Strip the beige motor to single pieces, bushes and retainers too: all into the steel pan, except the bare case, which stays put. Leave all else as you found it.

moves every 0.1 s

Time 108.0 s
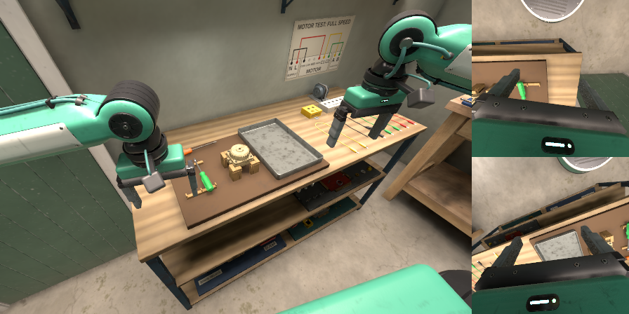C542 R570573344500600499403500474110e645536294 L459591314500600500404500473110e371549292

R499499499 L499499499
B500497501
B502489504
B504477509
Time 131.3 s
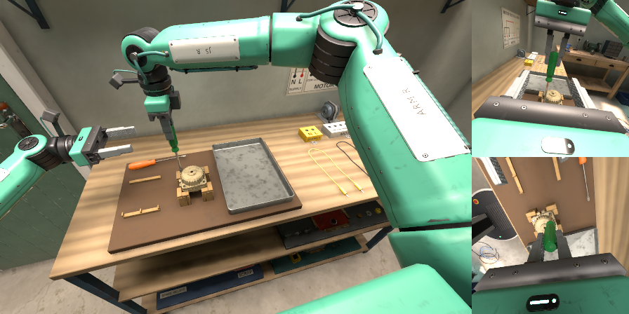C542 R454582362501600501476499597021e544519341 L428581356596500526526500404075e354599253

R502501499499440500500e501515506
R502501499500441500500
R502501499500441500500
R502501499500440500500
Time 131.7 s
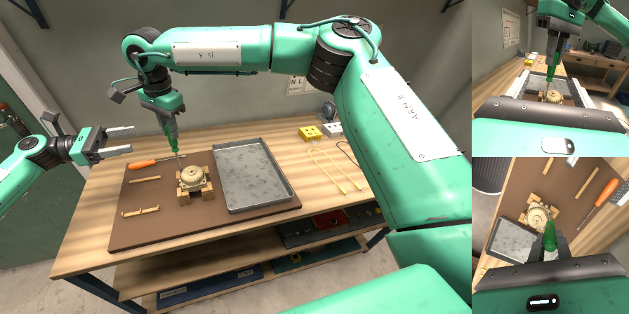C542 R454582362501600501411500545021e545524343 L428581356596500526526500404075e354599253

R502501500500440500500e500514505
R502501500500441500500
R502501500500441501500
R502501500500440501500e501512504
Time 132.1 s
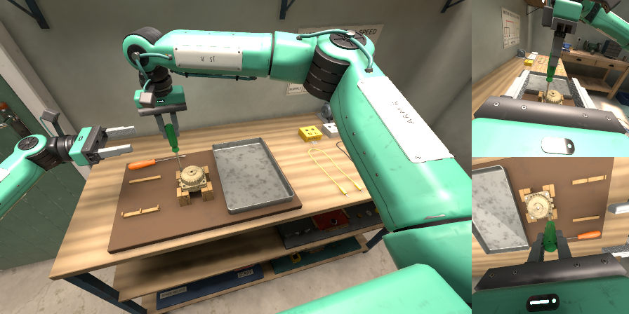C542 R454582362501600500408501462021e545529344 L428581356596500526526500404075e353599253

R501501500500440501500
R501500500500448501500
R501494499500488501500
R500489499500530502500e500491497
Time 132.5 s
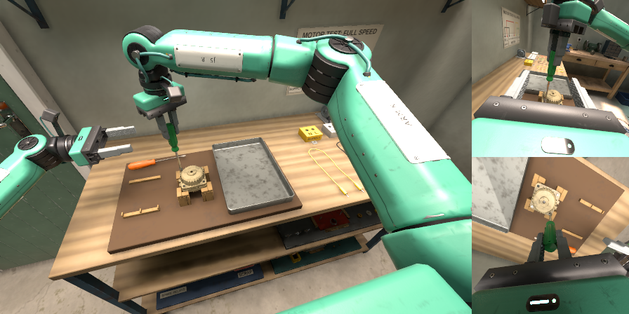C542 R454581361500600500430500429021e545531345 L428581356596500526526500404075e354599253

R501489499500551501500e499487496
R502494499500556500500e496491497
R501498499500557500500e497492497
R501500500500557501500
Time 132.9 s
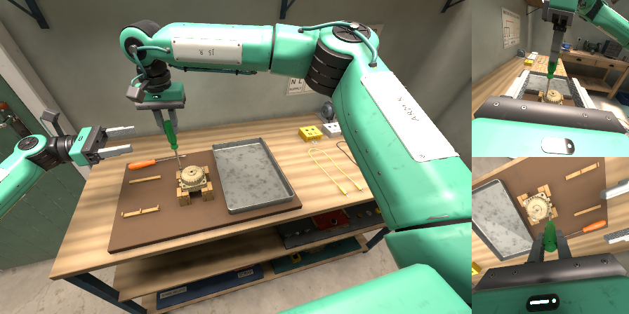C542 R454579362501600500400501503021e545526343 L428581356596500526526500404075e354599253

R501499500500557501500
R501499499500556501500e496490496
R501499499500556500500
R501498500500557500500
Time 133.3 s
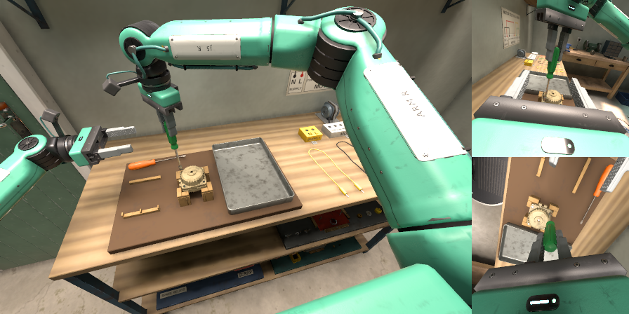C542 R454579362501600500435500576021e544521342 L428581356596500526526500404075e354599253

R501499500500557501500
R501499500500556501500e496489494
R502499500500556501500
R502498500500557501500
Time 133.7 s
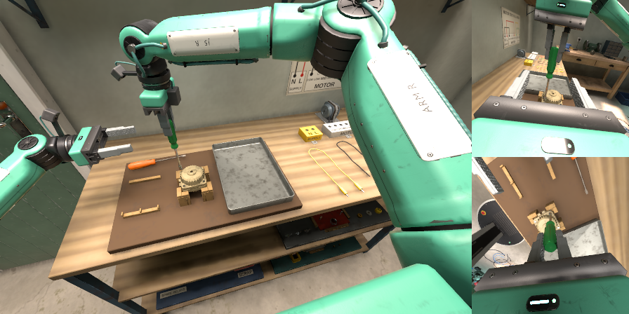C542 R454579362500600500513500599021e544516339 L428581356596500526526500404075e354599253

R502498499499557500500
R502499500500556500500
R502499500500556500500e494487492
R502499500500557501500
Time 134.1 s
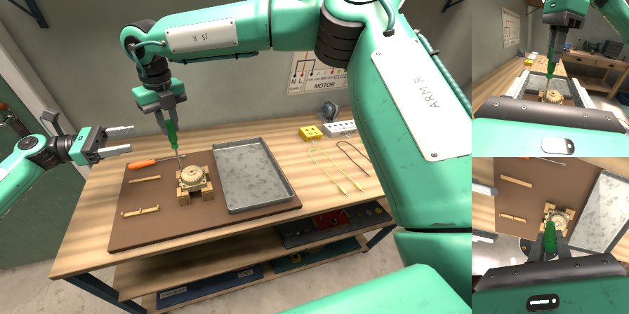C542 R454579362500600499582500557021e542511336 L428581356596500526526500404075e354598253

R502498499500557501500
R502499499500553500500
R502499500500533500500
R502499500500512500500
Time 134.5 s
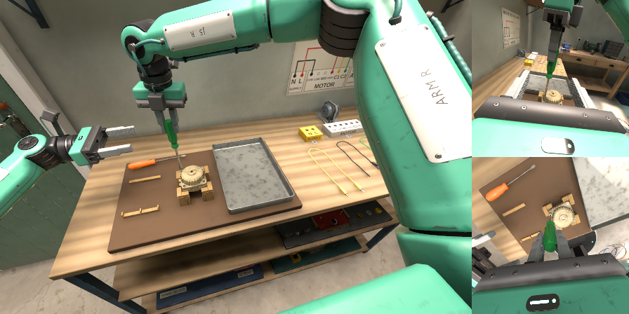C542 R454579363500600500600500499021e541506333 L428581356596500526526500404075e354599253

R502499499
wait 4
R501499499
hold
hold
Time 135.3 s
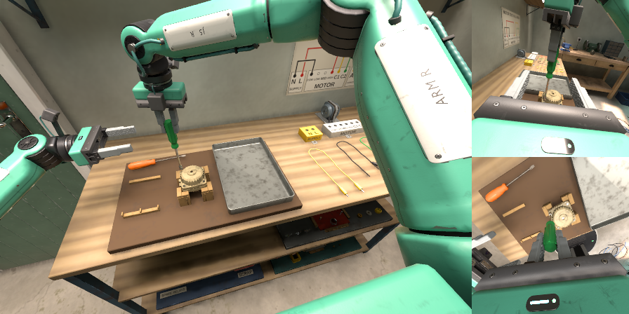C542 R454579362500600499600500499021e541506333 L428581356596500526526500404075e354599253

R501502498500487500500
R501505498500473500500e500509506
R501507498500467500500e501511507
R501506499500465500500e501514508
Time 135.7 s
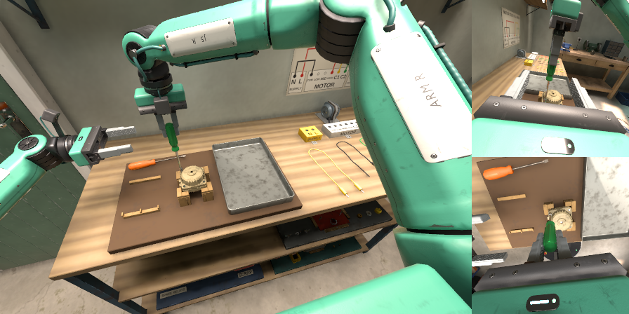C542 R454582362500600499593500537021e541508335 L428581356596500526526500404075e354599253

R501503499500458500500e502515508
R501501499500450500500
R501501498500446500500
R501501498500444500500
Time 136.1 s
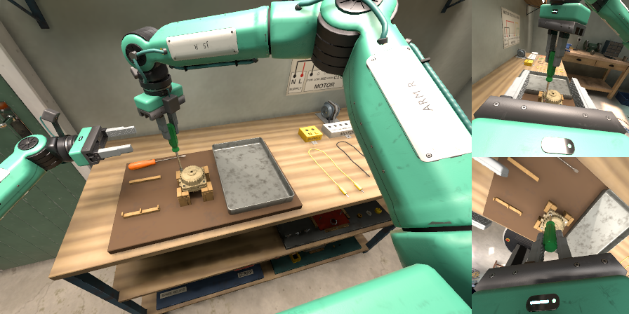C542 R454582362501600500544499590021e543514338 L428581356596500526526500404075e354599253

R501501498500444500500e502515507
R501501498499445500500
R501501498499445500500
R501501498499444500500
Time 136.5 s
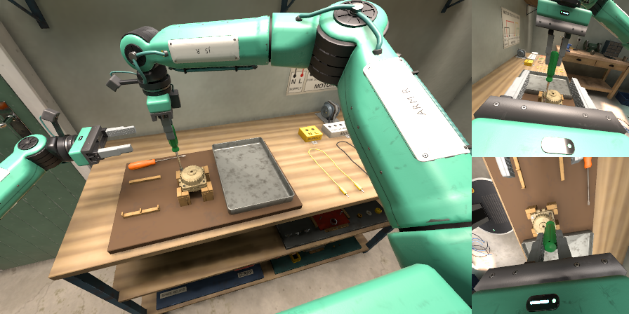C542 R454582362502600501464499593021e544519341 L428581356596500526526500404075e354599253

R501501498499444501500e501514506
R501501498499445500500
R501500498499445500500
R502501498499444500500
